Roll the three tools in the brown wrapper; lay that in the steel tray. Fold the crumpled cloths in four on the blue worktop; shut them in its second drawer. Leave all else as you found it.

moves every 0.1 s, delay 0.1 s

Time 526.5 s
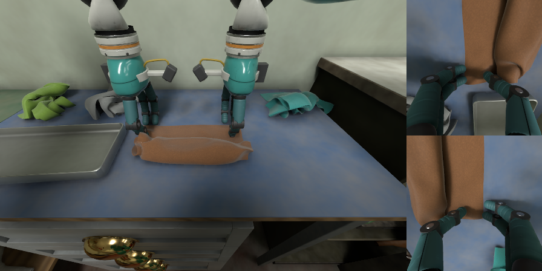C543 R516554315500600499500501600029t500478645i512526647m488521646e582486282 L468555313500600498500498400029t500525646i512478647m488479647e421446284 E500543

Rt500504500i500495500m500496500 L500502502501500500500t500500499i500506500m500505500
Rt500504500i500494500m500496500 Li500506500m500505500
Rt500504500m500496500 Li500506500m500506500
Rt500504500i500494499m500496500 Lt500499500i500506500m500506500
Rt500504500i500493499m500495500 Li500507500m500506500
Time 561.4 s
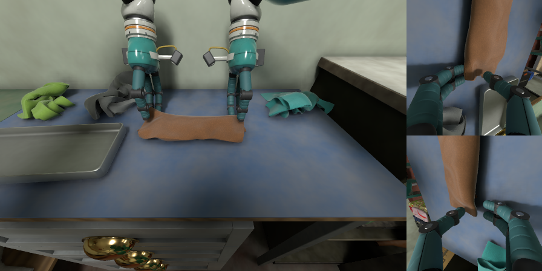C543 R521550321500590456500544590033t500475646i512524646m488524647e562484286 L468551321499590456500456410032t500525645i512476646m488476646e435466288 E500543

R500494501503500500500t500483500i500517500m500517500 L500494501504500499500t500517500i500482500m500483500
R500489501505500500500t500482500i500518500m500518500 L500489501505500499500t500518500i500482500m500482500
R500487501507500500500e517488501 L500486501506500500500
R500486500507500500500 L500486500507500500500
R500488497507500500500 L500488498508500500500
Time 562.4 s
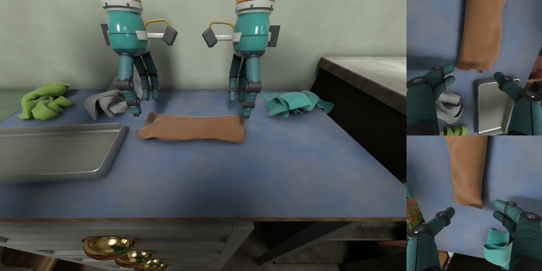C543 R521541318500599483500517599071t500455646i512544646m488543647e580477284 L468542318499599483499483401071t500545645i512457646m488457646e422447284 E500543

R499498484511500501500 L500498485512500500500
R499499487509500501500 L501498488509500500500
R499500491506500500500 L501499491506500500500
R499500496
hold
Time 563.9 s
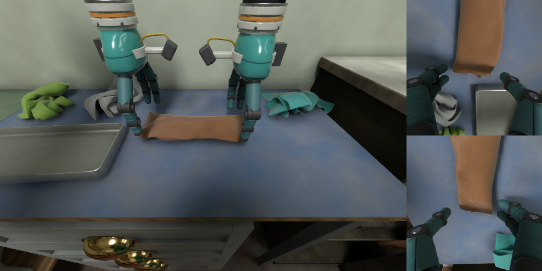C543 R519546312500600500500500600086t500448646i512551647m488551647e587479282 L469547315499600500499500400095t500557645i512444647m488444647e420441283 E500543

R500511500 L500512501e505504502
R500511500 L500511500
R500510500 L500512499
R500511499 L500512500
R500508500 L500509501
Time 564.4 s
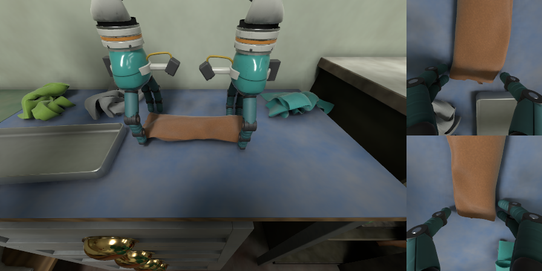C543 R519553312500600500500500600086t500448646i512551647m488551647e586483281 L469554315499600500499500400095t500557645i512444647m488444647e422445284 E500543

R500505501 L500506501
R500503500
hold
R500501500500500500500
R500501500
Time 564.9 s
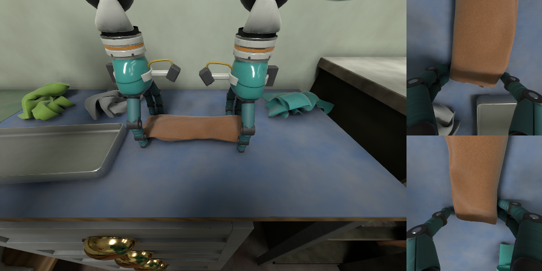C543 R519554312500600501500499600087t500448646i512551646m488551647e586483281 L469555315499600500499500400095t500557645i512444647m488444647e423446284 E500543

Rt500507500i500495500m500496500 Lt500494500i500504500m500504500
Rt500508500m500495500 Lt500493500i500505500m500505500
Rt500506500i500494500 Li500505500
Rt500502500i500494500m500495500 Lt500496500i500505500m500505500
Rm500495500 Li500505500m500505500
Rt500501500i500494500m500495500 Li500505500m500505500
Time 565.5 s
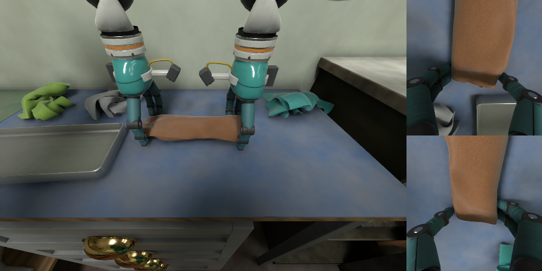C543 R519554312500600500500500600077t500453646i512546646m488547646e586483281 L469555315499600500499500400085t500552645i512450646m488449647e423446284 E500543

Rt500502500m500494500 Lt500497500i500505500m500505500
Rt500503500i500494500 Lt500496500i500505500m500505500
Rt500503500m500495500 Lt500496500i500505500m500505500
Rt500504500i500495500m500495500 Lt500496500i500505500m500505500
Rt500504500i500495500m500495500 Lt500496500i500505500m500505500
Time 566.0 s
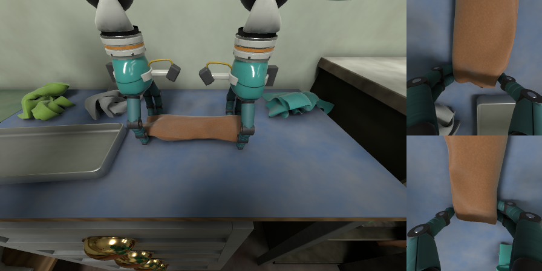C543 R519554312500600501500499600070t500455646i512541646m488542646e586483281 L469555315499600500499500400076t500548645i512456646m488455646e423446284 E500543

Rt500505500i500495500m500495500 Li500505500m500505500
Rt500505500i500495500m500495500 Lt500496500i500505500m500505500
Rt500505500i500495500m500495500 Lt500495500i500505500m500505500
Rt500505500i500495500m500495500 Lt500495500i500505500m500505500
Rt500505500i500495500m500495500 Lt500495500i500505500m500505500
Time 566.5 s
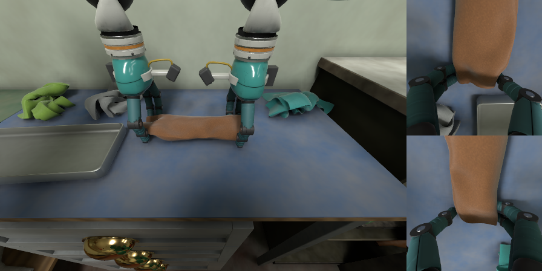C543 R519554312500600500500500600059t500461646i512537646m488537646e586483281 L469555315499600500499500400065t500543645i512461646m488461646e423446284 E500543

Rt500505500i500495500m500495500 Lt500495500i500505500m500505500
Rt500505500i500495500m500495500 Lt500495500i500505500m500505500
Rt500505500i500495500m500495500 Lt500495500i500505500m500505500
Rt500505499i500495500m500495500 Lt500495500i500505500m500505500
Rt500506499i500495500m500495500 Lt500495500i500505500m500505500
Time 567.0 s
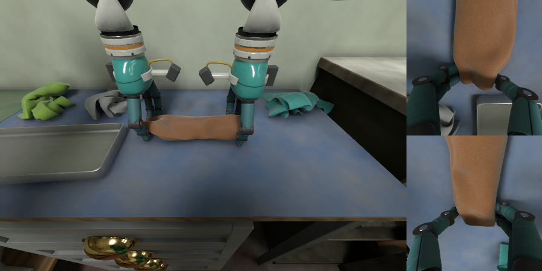C543 R519554312500600500500500600050t500465646i512531646m488531646e586483281 L469555315499600500499500400054t500537645i512466646m488466647e423446284 E500543

Rt500505500i500495500m500495500 Lt500495500i500505500m500505500
Rt500504500i500495500m500495500 Lt500495500i500505500m500505500
Rt500505500m500495500 Lt500495500i500505500m500505500
Rt500505500i500495500m500495500 Lt500495500i500505500m500505500
Rt500505500i500495500m500495500 Lt500495500i500505500m500505500
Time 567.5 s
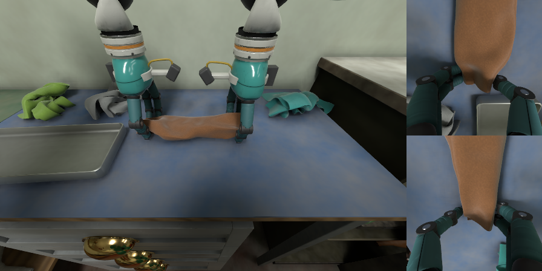C543 R519554312500600501500499600037t500473645i512529647m488524646e586483281 L469555315499600500499500400042t500532645i512472647m488473647e423446284 E500543

Rt500505500i500494500m500495500 Lt500495500i500505500m500505500
Rt500505500m500495500 Lt500495500i500505500m500505500
Rt500505500i500499499m500495500 Lt500495500i500505500m500505500
Rt500505500m500495500 Lt500495500i500505500m500505500
Rt500505500m500495500 Lt500494500i500506500m500505500
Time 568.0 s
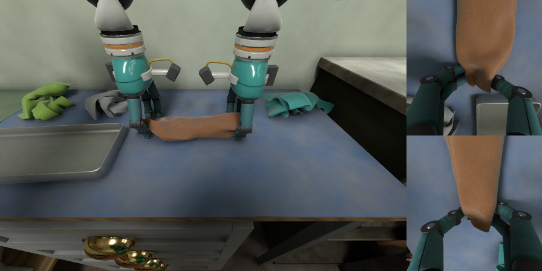C543 R519554312500600501500499600027t500479646i512528647m488517647e586483281 L469555315499600499499499400033t500529646i512477647m488480647e423446284 E500543

Rt500505500m500495500 Li500506500m500505500
Rt500506500m500495500 Lt500494500i500506500m500505500
Rt500506499i500500501m500494499 Lt500493499i500506499m500505500
Rt500507499m500493499 Lt500493499i500507499m500505500
Rt500507499m500493499 Lt500493499i500506499m500505500
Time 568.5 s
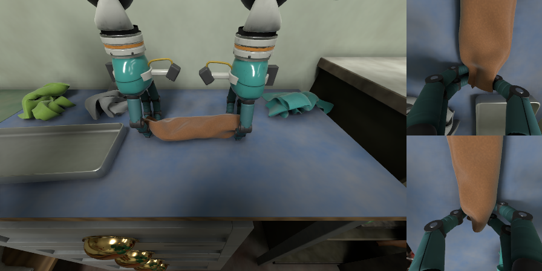C543 R519553312500600500500500600022t500483646i512529647m488513647e586483281 L469555315499600499499499400022t500525646i512485647m488487647e423446284 E500543

Rt500501499m500493499 Lt500494500i500506500m500505500
Rm500494500 Lt500494500i500505500m500506500
Rm500495500 Lt500493499i500506500m500506500
Rm500494500 Lt500492499i500506500m500506500
Rm500494499 Lt500492498i500507499m500506499
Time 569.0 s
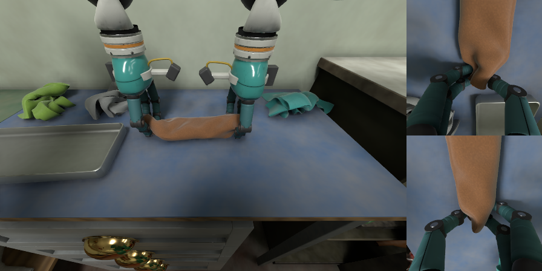C543 R519553312500600501500499600017t500483645i512529647m488506647e586483281 L469555315499600499499499400013t500523647i512491648m488495647e423446284 E500543

Rt500507498i500493498m500494497 Lt500492499i500507499m500505499
Rt500514494i500487496m500489494 Lt500493499i500507499
Rt500519491i500483495m500485492
Lt500495498i500504498m500504498
Rt500514494i500492498m500484492 Lt500487495i500510495m500511495
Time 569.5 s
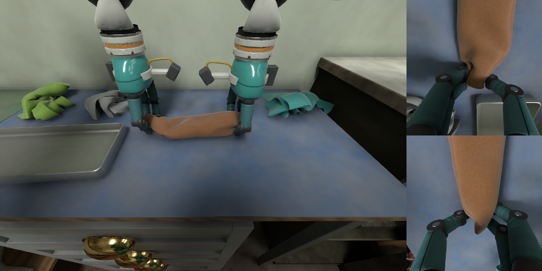C543 R519553312500600501500499600001t500492642i512515643m488505647e586483281 L469555315499600500499500400005t500518646i512495648m488496648e423446284 E500543

Rm500483492 Lt500480491i500515492m500516492
Ri500496499 Lt500479490i500516492m500517491
Rt500513495
Ri500495499m500482492 Lt500481491
Rt500513494
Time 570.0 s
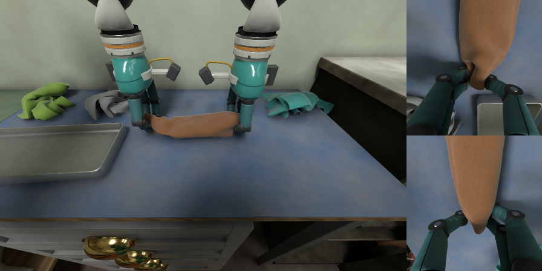C543 R519553312500600500500500600000t500492643i512514644m488505647e586483281 L469555315499600500499500400001t500515645i512497647m488498647e423446284 E500543

R501503501t500513494i500494498m500481491
Rm500480491
Rt500514493 Lm500516492
R501503501
Ri500494498
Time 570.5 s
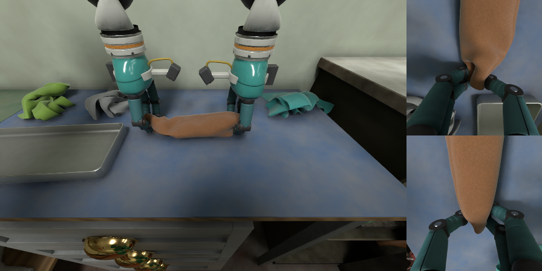C543 R519553312500600500500500600000t500492643i512514644m488505648e586483281 L469555315499600500499500400001t500515645i512497647m488498647e423446284 E500543

R501503501
hold
Rt500515493
R501503501
R501503502
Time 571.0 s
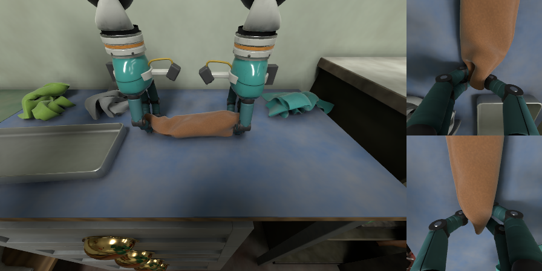C543 R519553312500600500500500600000t500492643i512512644m488505648e586483281 L469555315499600500499500400001t500515645i512497647m488498647e423446284 E500543

L500502500
hold
hold
R501503502
hold
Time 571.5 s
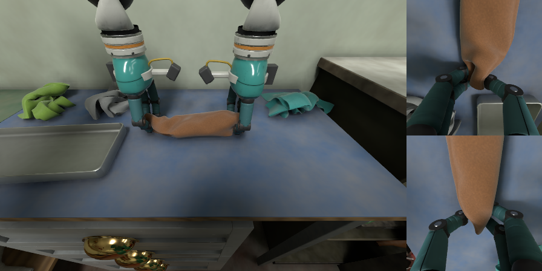C543 R519553313500600500500500600000t500492643i512512644m488504648e586483281 L469555315499600500499500400001t500515645i512497647m488498647e423446284 E500543

hold
R501503502
L501502500
hold
R501503503
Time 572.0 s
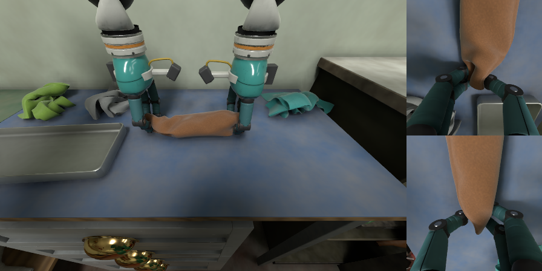C543 R519553313500600500500500600000t500492643i512513644m488504648e586483281 L469555315499600500499500400001t500515645i512497647m488498647e423446284 E500543

L500502500500500499500
hold
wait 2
R501503503
hold
hold
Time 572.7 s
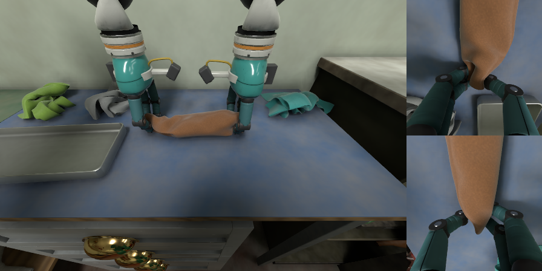C543 R519553313500600500500500600000t500492643i512513644m488504648e586483282 L469555315500600501499501400001t500515645i512497647m488498647e423446284 E500543

hold
hold
R501503503
L501502500
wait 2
L500502500
hold
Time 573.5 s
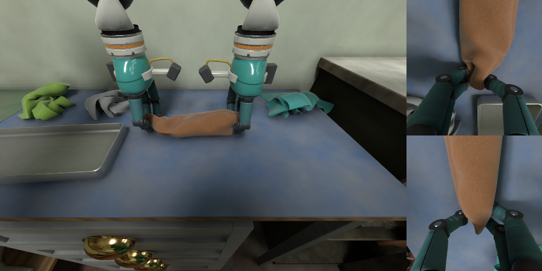C543 R519553313500600500500500600000t500492643i512513644m488504648e586483282 L469555316500600501499501400001t500515645i512497647m488498647e423446284 E500543

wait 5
R501501502 L500500500
R501498502 L500497500
R501494502 L500493500
R500490501i500495498 L500489500
R500488500t500514493i500495498e501490501 L500487499
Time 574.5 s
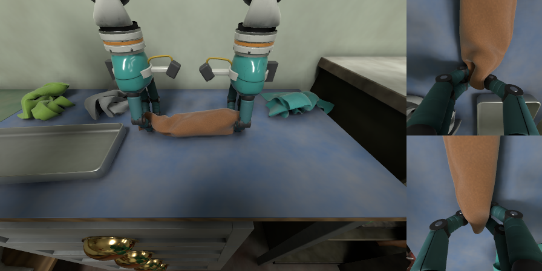C543 R519551314500600500500500600000t500494643i512512644m488504648e586482282 L469553315500600500499500400001t500515645i512497647m488499646e422444284 E500543

R500488500 L500488498
R500488500 L500488498
R500489499t500514493 L500489498
R500489499 L500489497
R500489499 L500489495
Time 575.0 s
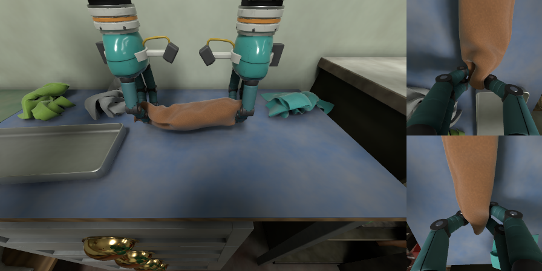C543 R519545314500600500500500600000t500494643i512511644m488505648e587478282 L469547314500600500499500400001t500515645i512496647m488499646e420441282 E500543

R500488500i500495498 L500488495e500489497
R500488500 L500489495
R500489499 L500490495
R500489499m500480490 L500489495
R500492500 L500491496
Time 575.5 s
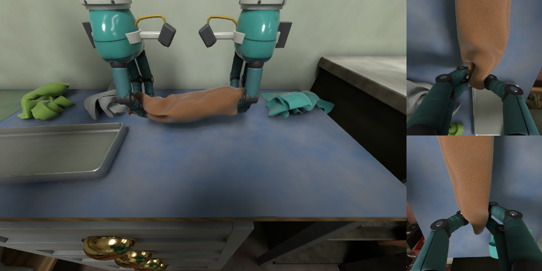C543 R519539313500600500500500600000t500494643i512511644m488505648e587475282 L469540312500600500499500400001t500515645i512496647m488499646e419435280 E500543

R500494500 L500494497
hold
hold
hold
hold
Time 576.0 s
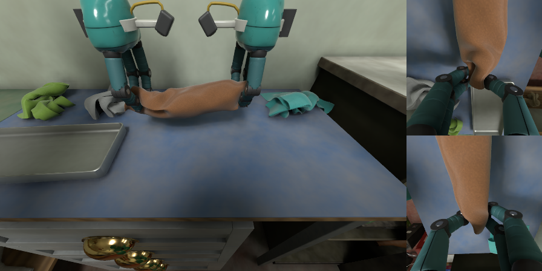C543 R519536313500600500500500600000t500494643i512511643m488505648e587474283 L469537311500600500499500400001t500515645i512496647m488499646e418433279 E500543

hold
hold
hold
hold
hold
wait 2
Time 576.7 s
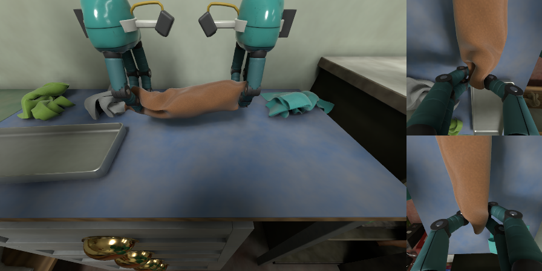C543 R519536313500600500500500600000t500494643i512511643m488505648e587474283 L469537311500600500499500400001t500515645i512496647m488499646e418433279 E500543

hold
hold
hold
hold
hold
hold
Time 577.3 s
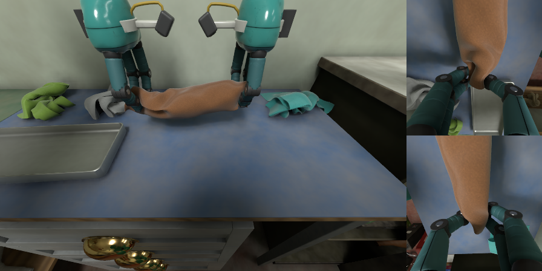C543 R519536313500600500500500600000t500494643i512511643m488505648e587474283 L469537311500600500499500400001t500515645i512496647m488499646e418433279 E500543

hold
hold
hold
hold
hold
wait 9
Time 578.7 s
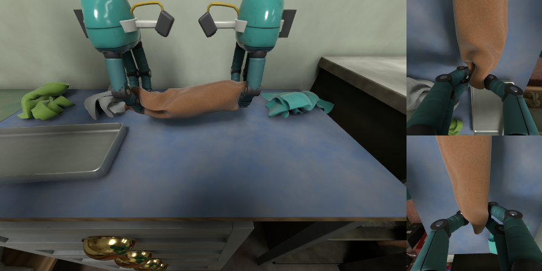C543 R519536313500600500500500600000t500494643i512511643m488505648e587474283 L469537311500600500499500400001t500515645i512496647m488499646e418433279 E500543

hold
hold
hold
hold
hold
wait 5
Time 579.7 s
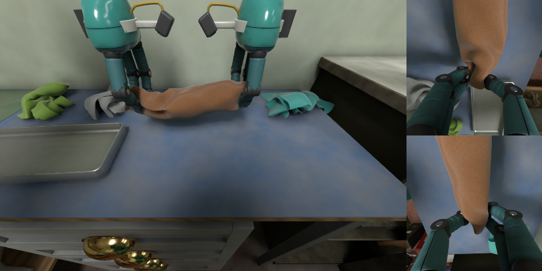C543 R519536313500600500500500600000t500494643i512511643m488505648e587474283 L469537311500600500499500400001t500515645i512496647m488499646e418433279 E500543

hold
hold
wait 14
B500501500
B500502500
B500503500
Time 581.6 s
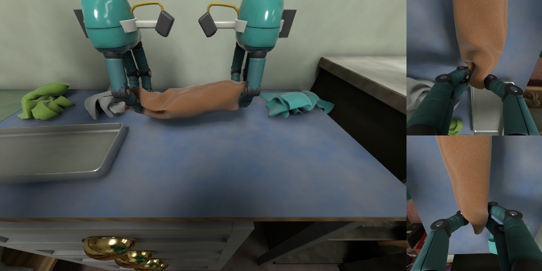C543 R519536313500600500500500600000t500494643i512511643m488505648e587474283 L469537311500600500499500400001t500515645i512496647m488499647e418433279 E500543

B500503500
B500503500
B500503500
B500503500
B500503500
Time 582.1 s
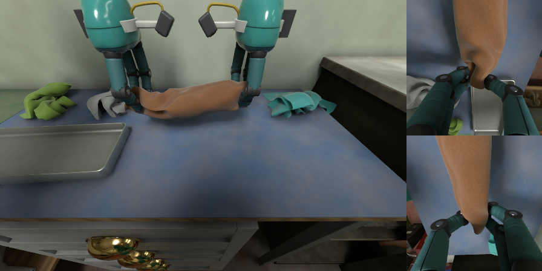C543 R520534313500600500500500600000t500494643i512511643m488505648e588472282 L470536311500600500499500400001t500515645i512496647m488499647e419432279 E500543

B500504500
B500505500
B500505500
B500505500
B500505500
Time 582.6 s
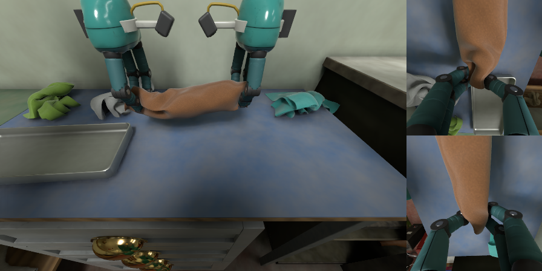C542 R518533315500600500499500600000t500494643i512511643m488505648e586471285 L468535312500600500500500400001t500515645i512496647m488499647e417431280 E500543

B500505500
B500505500
B500505500
B500506500
B500506500
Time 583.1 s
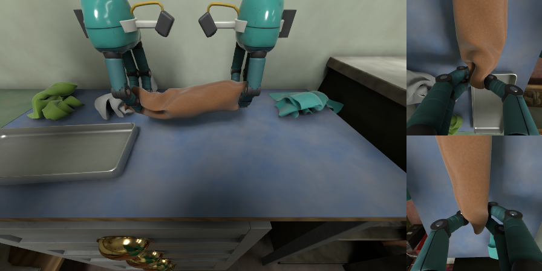C543 R520535313500600500499500600000t500494643i512511643m488505648e588473283 L469536310500600500500500400001t500515645i512496647m488499647e419432278 E500543

B500505500
B500505500
B500505500
B500505500
B500505500
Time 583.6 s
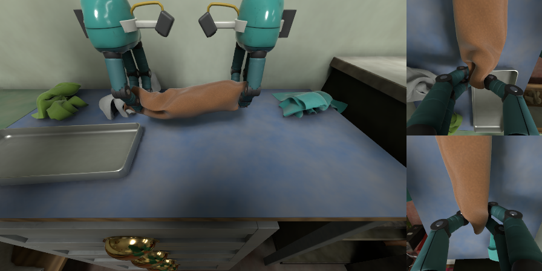C543 R524536318500600500501500600000t500494643i512511643m488505648e591473286 L474537316500600500498500400001t500515645i512496647m488499647e422433286 E500543

B500505500
B500505500
B500505500
B500504500
B500503501
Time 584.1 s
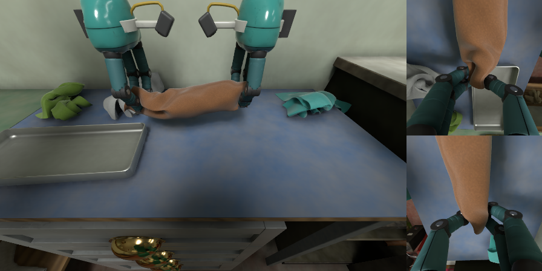C543 R520536314500600500499500600000t500494643i512511643m488505648e588474284 L470537312500600500500500400001t500515645i512496647m488499647e419433280 E500543

B500503501
B500503500
B500503499
B500503500
hold
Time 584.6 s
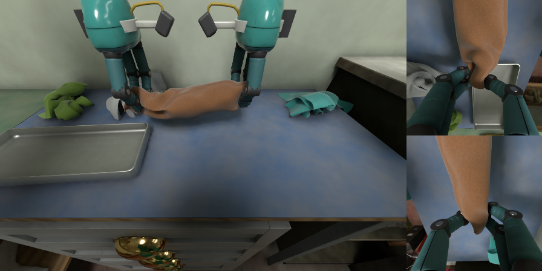C543 R519533314500600500499500600000t500494643i512511643m488505648e587471284 L468534312500600500500500400001t500515645i512496647m488499647e418431280 E500543

B500501500
B500501500
hold
hold
hold
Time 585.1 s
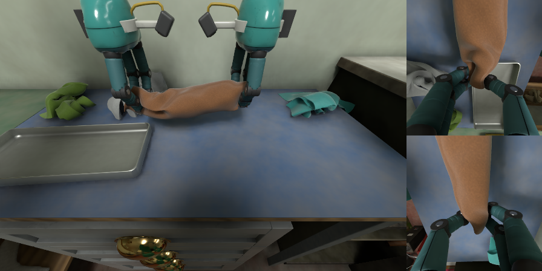C543 R519533314500600500499500600000t500494643i512511643m488505648e587471284 L468534312500600500500500400001t500515645i512496647m488499647e418431280 E500543

B500501500
hold
B500502500
B500502500
B500503500
B500503500
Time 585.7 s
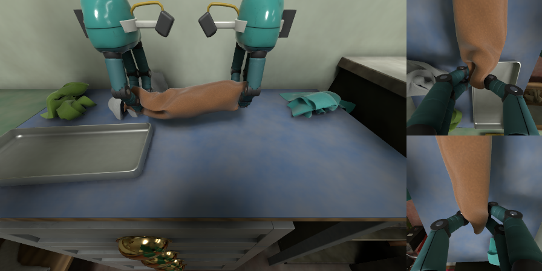C543 R519533314500600500499500600000t500494643i512511643m488505648e587471284 L468534312500600500500500400001t500515645i512496647m488499647e417431280 E500543

B500503500
B500503500
B500504500
B500504500
B500504500
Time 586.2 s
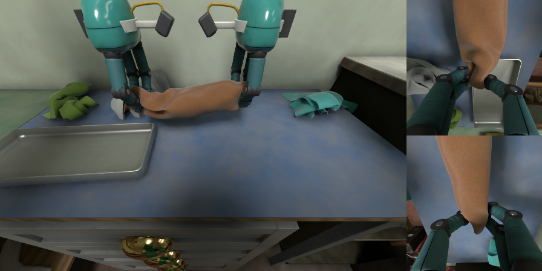C543 R518534314500600500500500600000t500494643i512511643m488505648e586472283 L468536312500600500499500400001t500515645i512496647m488499647e417432281 E500543

B500505500
B500505500
B500505500
B500505500
B500505500
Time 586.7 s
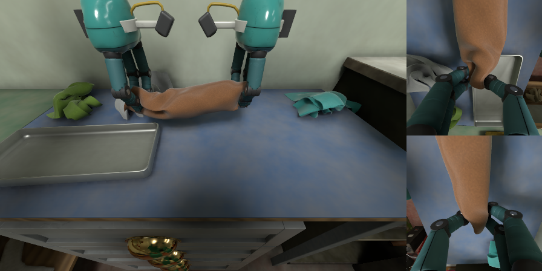C543 R518533315500600500499500600000t500494643i512511643m488505648e586470284 L468534312500600500500500400001t500515645i512496647m488499647e417430280 E500543

B500506500
B500506500
B500505500
B500505500
B500505500
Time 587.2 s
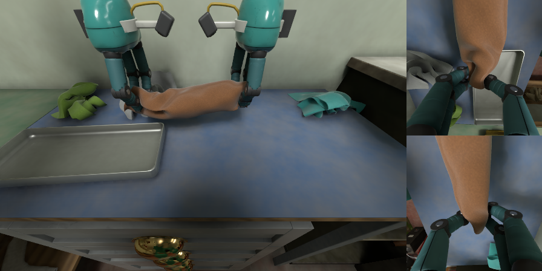C543 R517531317500600500499500600000t500494643i512511643m488505648e586469287 L467533314500600500500500400001t500515645i512496647m488499647e416429282 E500543

B500505500
B500505500
B500505500
B500505500
B500505500
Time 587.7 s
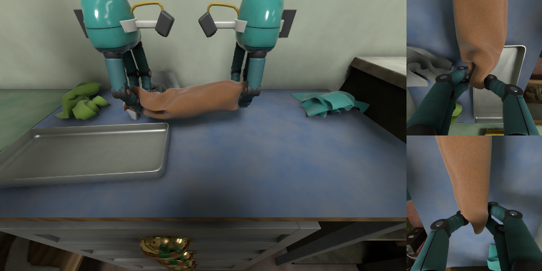C543 R521533314500600500500500600000t500494643i512511643m488505648e589471283 L470534311500600500499500400001t500515645i512496647m488499647e419430280 E500543

B500504500
B500504500
B500504500
B500503500
B500502500
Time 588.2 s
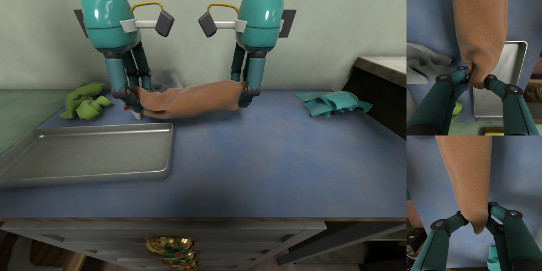C543 R517535316500600500499500600000t500494643i512511643m488505648e586472286 L467536313500600500500500400001t500515645i512496647m488499647e416432281 E500543

B500502500
B500502500
B500502500
hold
hold
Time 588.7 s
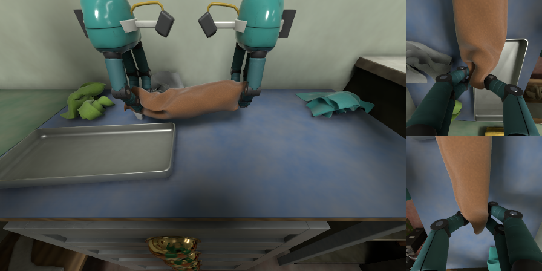C543 R518535316500600500499500600000t500494643i512511643m488505648e586472286 L467536313500600500500500400001t500515645i512496647m488499647e417432281 E500543

hold
hold
B500501500
hold
B500502500
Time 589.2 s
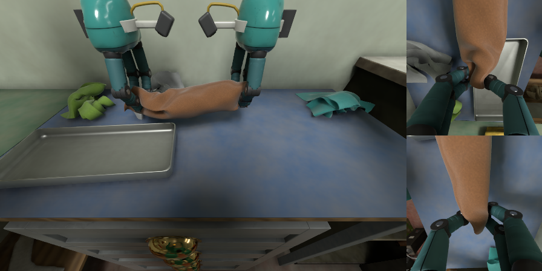C543 R519533316500600500498500600000t500494643i512511643m488505648e588471286 L469534313500600500501500400001t500515645i512496647m488499647e418431280 E500543

B500502500
B500503500
B500503500
B500503500
B500503500
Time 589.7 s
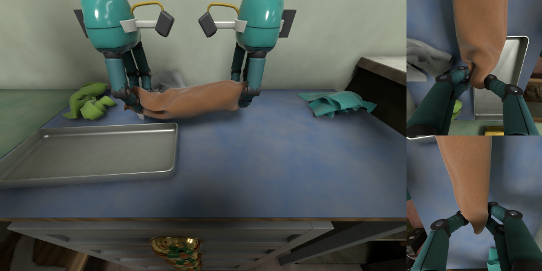C543 R519533316500600500498500600000t500494643i512511643m488505648e588471286 L469534313500600500501500400001t500515645i512496647m488499647e418431280 E500543

B500504500
B500504500
B500504500
B500505500
B500505500
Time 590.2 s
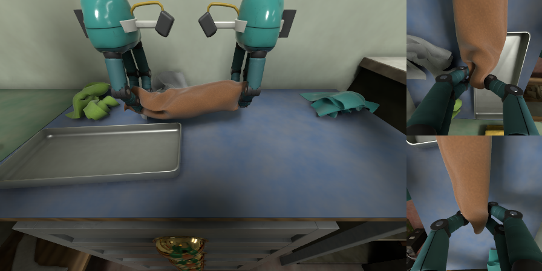C543 R519534313500600500499500600000t500494643i512511643m488505648e587472283 L468535311500600500500500400001t500515645i512496647m488499647e418431279 E500543

B500505501
B500505501
B500505500
B500506500
B500506500
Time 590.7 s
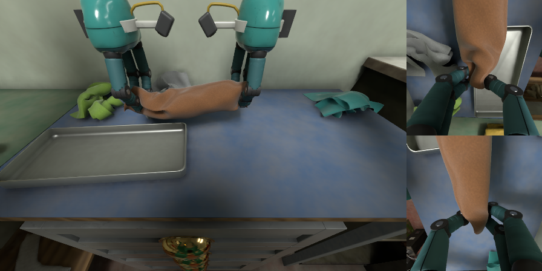C543 R519534314500600500500500600000t500494643i512511643m488505648e587471283 L468535312500600500499500400001t500515645i512496647m488499647e417431281 E500543

B500505500
B500505500
B500505500
B500505500
B500505500
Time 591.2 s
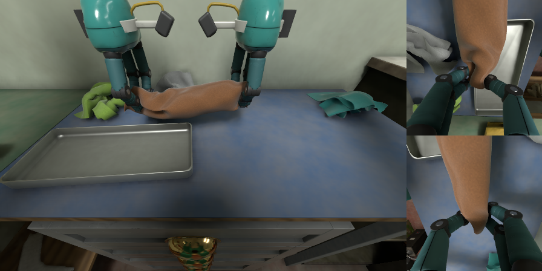C543 R518534315500600500500500600000t500494643i512511643m488505648e586472284 L468536313500600500499500400001t500515645i512496647m488499647e416432281 E500543

B500505500
B500505500
B500505500
B500505500
B500504500
